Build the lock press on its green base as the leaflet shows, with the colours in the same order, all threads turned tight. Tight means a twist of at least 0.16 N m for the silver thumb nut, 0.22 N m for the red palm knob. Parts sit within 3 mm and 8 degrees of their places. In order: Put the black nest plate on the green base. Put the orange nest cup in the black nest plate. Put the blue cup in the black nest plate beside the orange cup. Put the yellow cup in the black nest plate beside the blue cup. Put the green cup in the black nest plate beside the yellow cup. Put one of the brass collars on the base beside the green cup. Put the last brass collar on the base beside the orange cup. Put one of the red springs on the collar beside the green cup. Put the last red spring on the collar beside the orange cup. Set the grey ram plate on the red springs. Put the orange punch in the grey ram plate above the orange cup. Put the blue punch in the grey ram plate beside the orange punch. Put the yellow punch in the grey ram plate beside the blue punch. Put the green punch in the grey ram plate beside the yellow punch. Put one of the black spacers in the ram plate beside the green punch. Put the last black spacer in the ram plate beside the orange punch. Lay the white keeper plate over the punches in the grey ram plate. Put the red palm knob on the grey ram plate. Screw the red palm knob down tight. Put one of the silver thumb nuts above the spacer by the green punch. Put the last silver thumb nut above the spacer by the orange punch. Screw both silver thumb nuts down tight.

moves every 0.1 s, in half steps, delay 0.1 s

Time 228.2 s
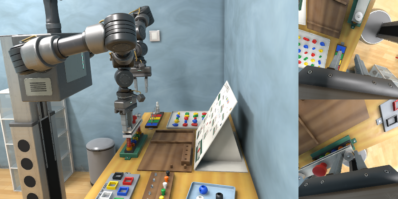C514 R472597528500600500469500405036e477498476 L485574605500600500400500508040e493477659

R500500500500382500500
R500500500500384500500
R498500500500382500500e500494502
R500500500500384500500
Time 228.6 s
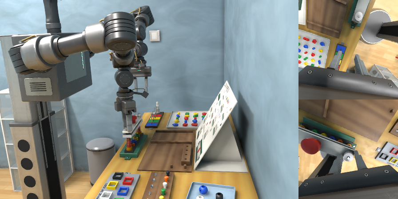C514 R472597528500600500551500414036e478498476 L485574605500600500400500508040e493477659

R500500500500382500500
R500500500500384500500e500494500
R500500500502392500464
R500500500500430500500
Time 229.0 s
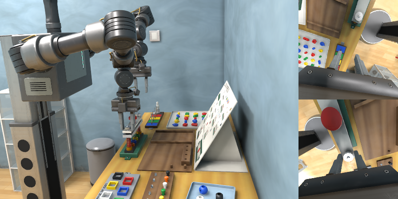C514 R472597528500600500598500480036e478496477 L485574605500600500400500508040e493477659

R500500500500472500500
hold
hold
hold
R500498500500508500500
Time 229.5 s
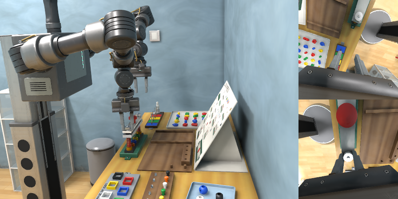C514 R472597528500600500600500502026e477496477 L485574605500600500400500508040e493477659

R500498500500546500500
R500498500500588500500e500500498
R500500500500610500500
R500500500500614500500
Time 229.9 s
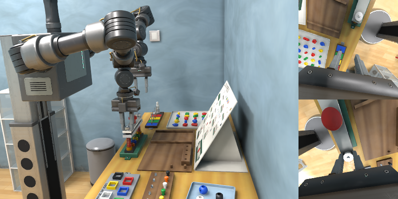C514 R472597528500600500593500463027e478497476 L485574605500600500400500508040e493477659

R498500500500614500500e500502498
R498500500500608500500
R498500500500570500500
hold
